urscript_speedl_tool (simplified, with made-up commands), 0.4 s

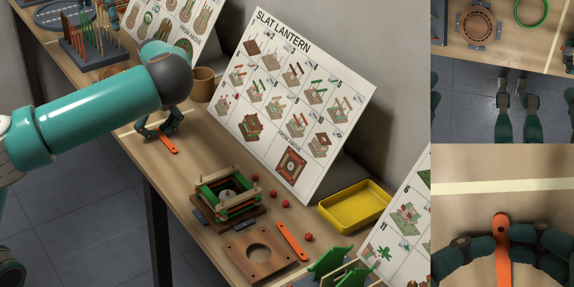R -141 949 1177, 1 100 0, 84 0 54, 10, tips 0 -15 129, 12 13 130, -12 13 130. L -284 690 1327, 0 100 0, 63 0 -77, 126, tips 0 75 145, 12 -74 147, -12 -74 147. Base. Camera 953, 0 64 77, 100 0 0

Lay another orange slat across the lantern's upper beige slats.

right: speedl(in_tool([-0.002, 0.000, -0.025, 0.00, 0.00, 0.00]), a=5)
right: rq_move(255)
right: set_thumb([0.000, 0.004, 0.001])
right: set_index([0.000, -0.004, -0.001])
right: set_middle([0.000, -0.004, -0.001])
left: speedl(in_tool([0.000, 0.000, 0.000, 0.00, 0.00, 0.00]), a=5)
left: rq_move(0)
left: set_thumb([0.000, 0.000, 0.000])
left: set_index([0.000, 0.000, 0.000])
left: set_middle([0.000, 0.000, 0.000])
set_base([0.000, 0.000, 0.000])
